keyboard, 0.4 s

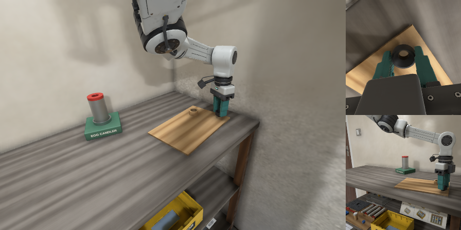R 184 344 633, 0 100 0, 37 0 -93, 37. Base. Camera 1202, -2 49 87, 100 5 0

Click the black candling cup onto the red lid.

> a48 r48 s4 x10
